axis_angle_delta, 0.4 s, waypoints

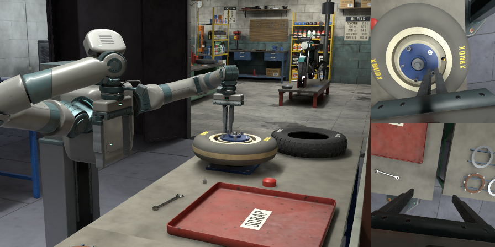R 392 -446 1011, 0 0 -100, 0 -100 0, 128. L 436 423 918, 0 0 -100, -100 -1 0, 12. Base. Camera 1064 -1474 1354, -40 90 -20, 91 40 0

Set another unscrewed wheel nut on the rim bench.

right position: 0.0 0.0 0.0; rotation: -0.03 -1.00 -0.05 0.1
left position: 0.2 -0.3 2.7; rotation: 0.00 -0.03 -1.00 11.9; gripper: 0.0
base: 0.0 0.0 0.0
